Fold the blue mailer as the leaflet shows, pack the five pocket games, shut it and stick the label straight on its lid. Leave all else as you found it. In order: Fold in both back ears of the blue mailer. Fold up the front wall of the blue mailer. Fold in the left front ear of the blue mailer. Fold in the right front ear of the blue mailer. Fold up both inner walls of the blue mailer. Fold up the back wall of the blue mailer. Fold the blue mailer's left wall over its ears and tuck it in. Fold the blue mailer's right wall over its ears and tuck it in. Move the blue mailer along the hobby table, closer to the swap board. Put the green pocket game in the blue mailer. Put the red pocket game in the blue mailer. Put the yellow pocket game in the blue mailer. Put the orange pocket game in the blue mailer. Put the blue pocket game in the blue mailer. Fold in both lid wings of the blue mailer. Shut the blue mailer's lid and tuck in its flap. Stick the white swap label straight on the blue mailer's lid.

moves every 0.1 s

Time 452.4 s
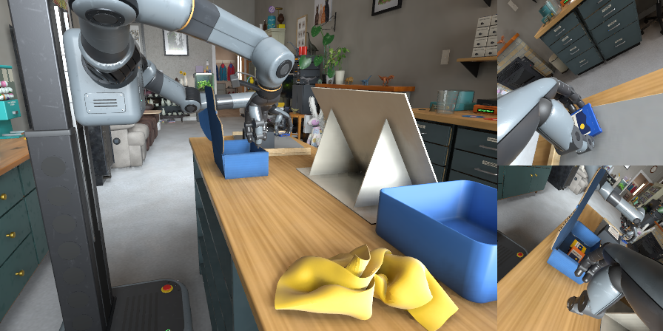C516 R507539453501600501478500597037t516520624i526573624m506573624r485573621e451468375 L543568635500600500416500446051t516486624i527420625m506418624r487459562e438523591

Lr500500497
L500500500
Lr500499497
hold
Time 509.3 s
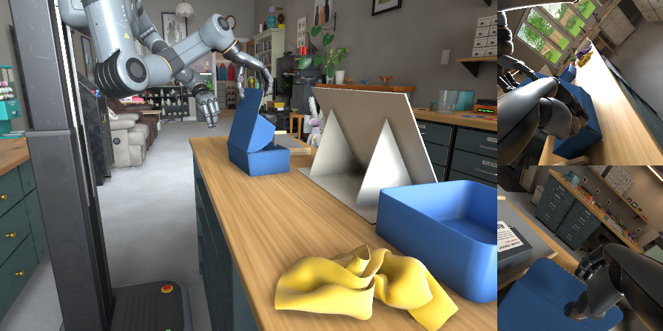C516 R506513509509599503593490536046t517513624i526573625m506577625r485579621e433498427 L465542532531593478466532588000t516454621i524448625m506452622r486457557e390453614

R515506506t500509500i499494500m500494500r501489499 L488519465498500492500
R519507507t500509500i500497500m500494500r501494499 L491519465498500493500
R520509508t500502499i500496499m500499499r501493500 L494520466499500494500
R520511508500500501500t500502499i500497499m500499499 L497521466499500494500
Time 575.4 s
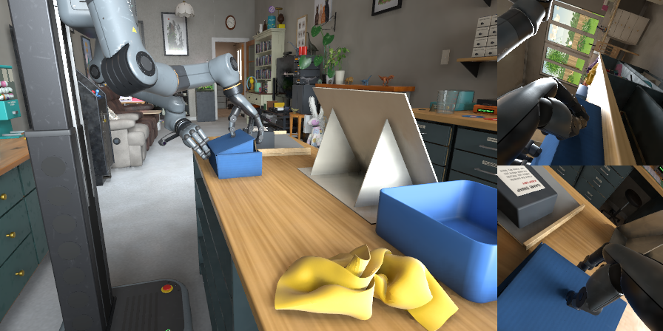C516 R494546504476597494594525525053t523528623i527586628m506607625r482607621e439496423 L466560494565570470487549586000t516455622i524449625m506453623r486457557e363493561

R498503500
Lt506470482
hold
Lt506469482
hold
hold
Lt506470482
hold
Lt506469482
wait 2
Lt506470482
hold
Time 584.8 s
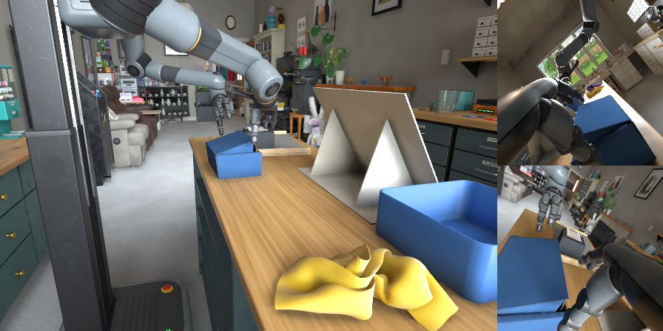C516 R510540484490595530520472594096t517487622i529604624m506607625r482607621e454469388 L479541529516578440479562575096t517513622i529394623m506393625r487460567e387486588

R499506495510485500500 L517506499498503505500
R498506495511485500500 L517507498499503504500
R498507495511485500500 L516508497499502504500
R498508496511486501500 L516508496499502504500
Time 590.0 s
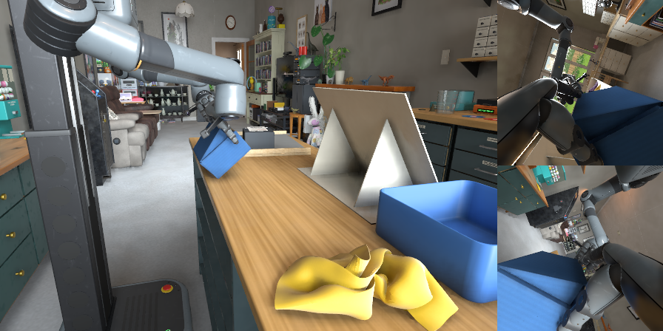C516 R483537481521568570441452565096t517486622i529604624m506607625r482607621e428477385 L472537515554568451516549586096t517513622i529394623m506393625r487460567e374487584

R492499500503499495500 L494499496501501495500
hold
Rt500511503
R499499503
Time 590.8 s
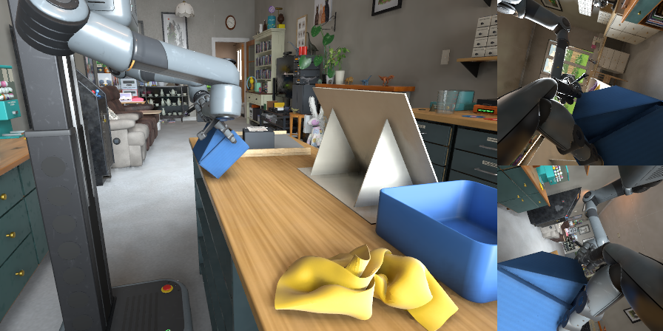C516 R481536481523567571440453564096t517487622i529604624m506607625r482607621e425477384 L471537515556567452517547586096t517513622i529394623m506393625r487460567e371486583

hold
hold
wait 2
Lt500491503
hold
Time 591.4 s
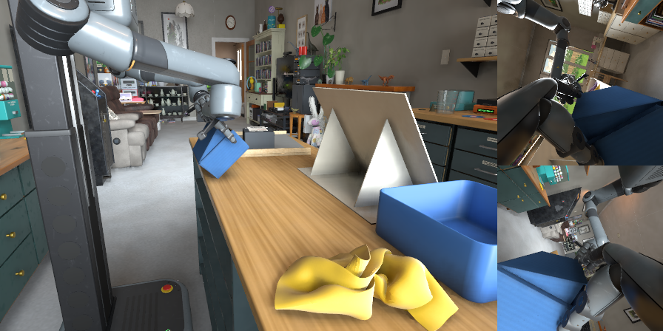C516 R481536481523567571440453564096t517487622i529604624m506607625r482607621e425477384 L471537515556567452517547586096t517513622i529394623m506393625r487460567e371486583

R500500503500500501500 L501500497
R506500504499499505500 L507500499497500504500
R512501506499499510500 L513501501496500509500
R518503508498499513500e527505510 L519503503495501512500
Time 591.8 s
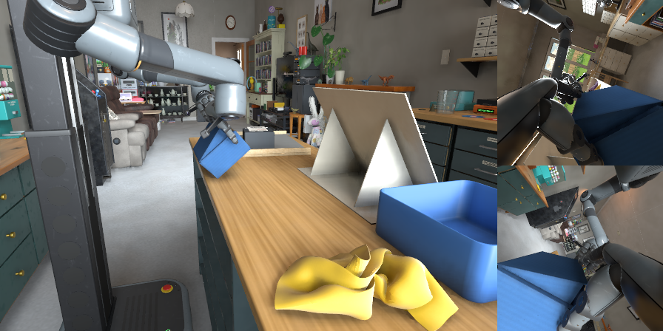C516 R484537482519570569443450566096t517487622i529604624m506607625r482607621e429477386 L473538516552570451514550585096t517513622i529394623m506393625r487460567e375487584

R522505510497499515500e532505513 L523504504495501515500
R524506510496499517500 L525506504494501517500
R524508510496500518500 L525507504494500517500t500490503
R523510509496500518500t499509502 L525508504494500517500
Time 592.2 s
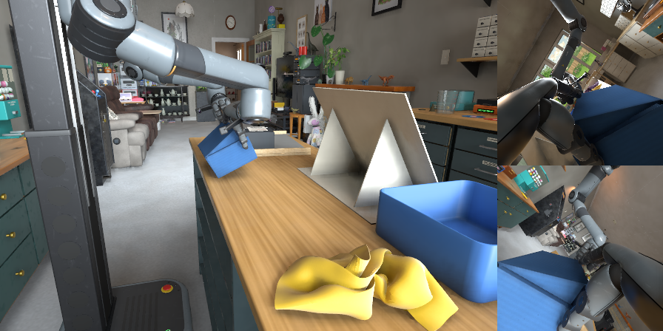C516 R494540484501577564457442569096t517487622i529604624m506607625r482607621e443480392 L483541518534577445500558582096t517514622i529394623m506393625r487460567e389489584

R522511509496499518500 L524509504494501517500
R521511509496499517500 L522510503494501517500
R519512509497500516500 L520511503494500515500
R515511508497500514500 L516511502495500513500
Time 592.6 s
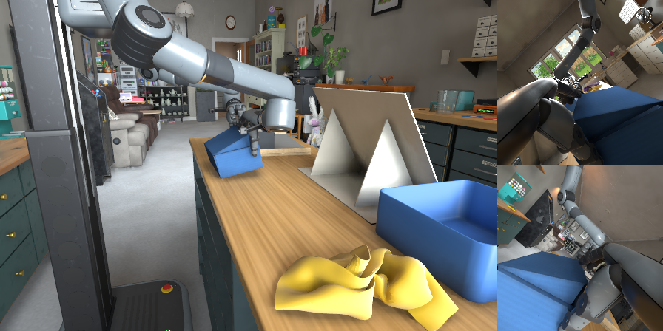C516 R503546487481578559472438573096t516487622i529604624m506607625r482607621e455482404 L491546521514578439485562577096t517513622i529394623m506393625r487460567e405489581

R510510506497499512500t501510503 L512509500496500511500
R507508505498500509500 L509507499497500509500
R505506505499500507500 L507506499497500507500
R502503504 L504503498
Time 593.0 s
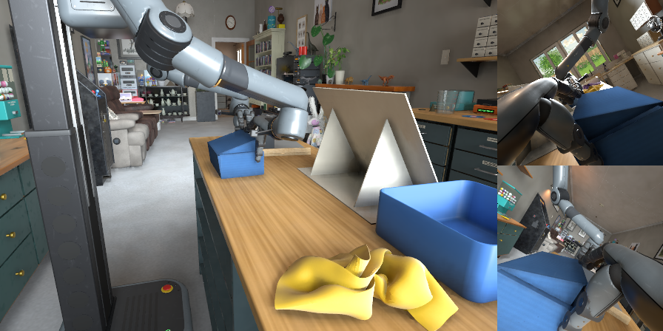C516 R506550488470577556481438576096t516487622i529604624m506607625r482607621e462482412 L495550522503577436476562574096t517513622i529394623m506393625r487460567e414488578

hold
R499500503t501510503
Lt499491502
R499499503501500501500t501510503
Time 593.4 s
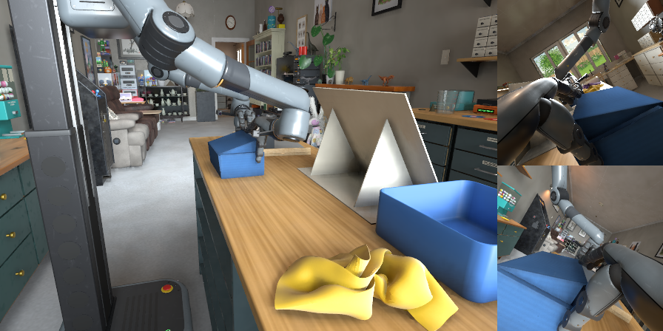C516 R507550488469577556481438576096t517487622i529604624m506607625r482607621e463482413 L495550522502577436476562574096t517513622i529394623m506393625r487460567e414488578

hold
hold
hold
R499500500 L499499501t500491503
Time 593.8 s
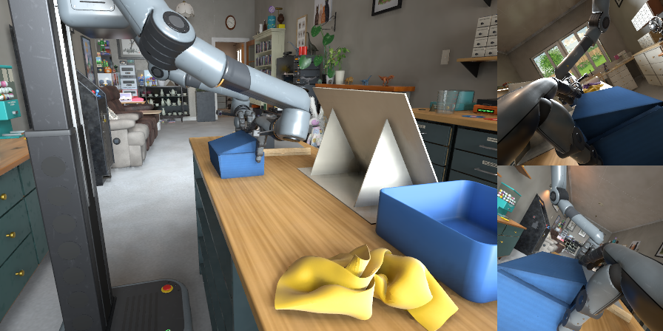C516 R507550488469577555482438576096t517487622i529604624m506607625r482607621e463482413 L495550522502577436476562574096t517513622i529394623m506393625r487460567e414488578

R500499496 L498499505
R502498492 L498498508
R502497491 L498497508
R502498494t500502500 L498497505t500498500
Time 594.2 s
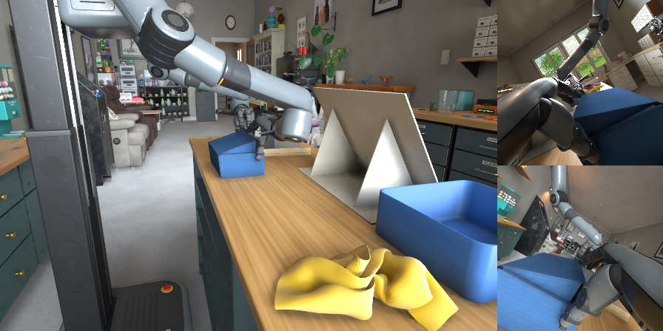C516 R507549485468576556482437576093t518496625i529604624m506607625r482607621e463482412 L494549525503577436476563574095t517505624i529394623m506393625r487460567e414488579

Rt500494498 Lt500505499
Rt499491497 L499500501t500508498
Lt500508498
hold
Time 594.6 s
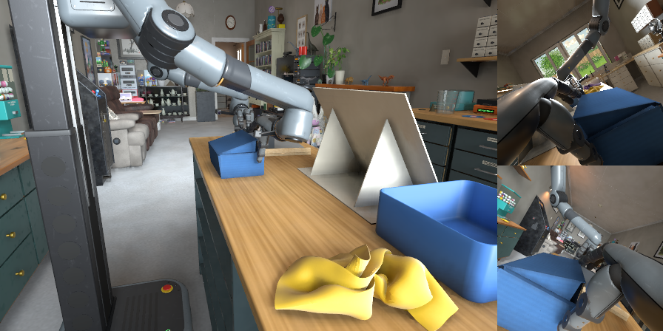C516 R508549484468576556482437575096t517488622i529604624m506607625r482607621e463481412 L494549526503576436476563574096t517512622i529394623m506393625r487460567e413488580

Rt500498500
hold
L499499499
hold
L500500500
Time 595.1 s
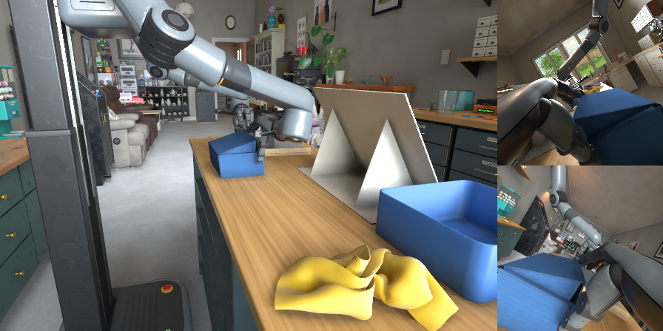C516 R508549484468576556482437575096t517487622i529604624m506607625r482607621e463481412 L494549525503576436476563574096t517513622i529394623m506393625r487460567e413488580

hold
hold
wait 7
R498500499499500499500
R492498498496502496500e489496478
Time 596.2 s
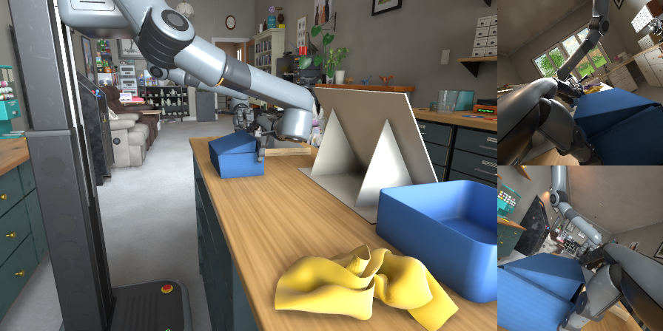C516 R507549484469577556481437576096t517487622i529604624m506607625r482607621e462481412 L494549525503576436476563574096t517513622i529394623m506393625r487460567e413488580

R484497496492505492500e479493463 Le502498503
R479497496490505490500
R479498497490505489500
R485502500490504491500
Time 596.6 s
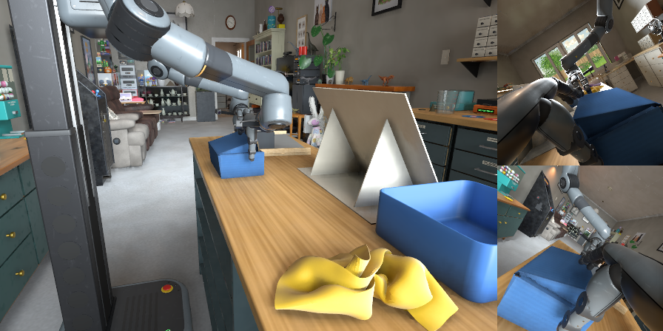C516 R500549482484588546479452585096t517487622i529604624m506607625r482607621e453478396 L494549525503576436476563574096t517513622i529394623m506393625r487460567e413488580

R493505501490502493500
R498506502492501495500
R500506502493500497500r500499500
R501505501495500499500
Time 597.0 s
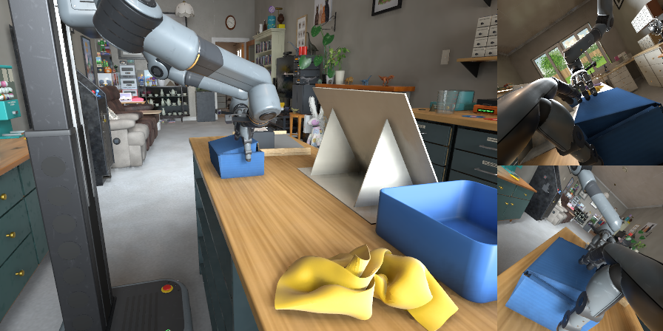C516 R498551483492593536478464591096t517487622i529604624m506607625r482608621e452475393 L494549526503576436476563574096t517513622i529394623m506393625r487460567e413488580

R501505500497500500500
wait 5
Rm500499500
hold
hold
hold
hold
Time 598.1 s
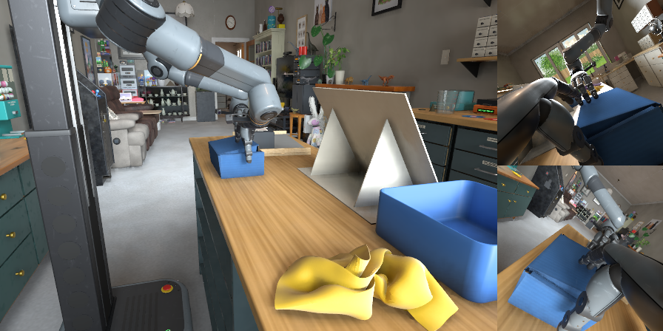C516 R499552483492594532478467592096t517487622i529604624m506608624r482607621e453475393 L494549525503576436476563574096t517513622i529394623m506393625r487460567e413488580

R500504500m500498500
R500507500m500498501
R500508500
R500507500
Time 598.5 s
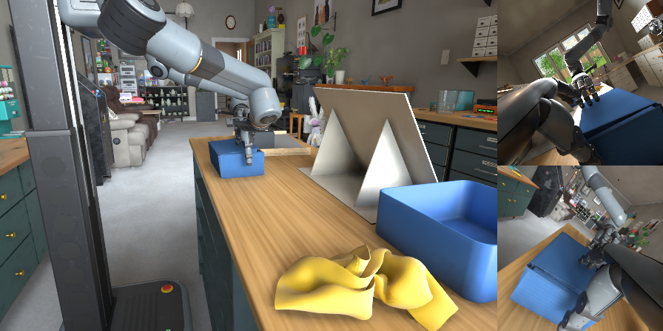C516 R499555483492594532478467592096t517487622i529604624m506608625r482607621e453476395 L494549525503576436476563574096t517513622i529394623m506393625r487460567e413488580

R500504500
hold
Rm500497500
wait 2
R500502500
R500504500m500498501
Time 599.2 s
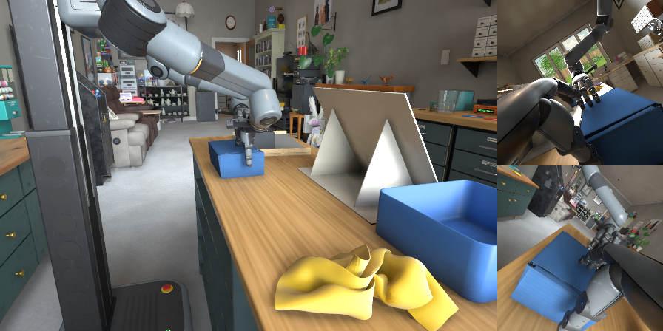C516 R499556483492594532478467592096t517487622i529604624m506607624r482607621e453477395 L494549525503576436476563574096t517513622i529394623m506393625r487460567e413488580

R500505500
Ri500502499
R500504500
Ri500502499m500497501
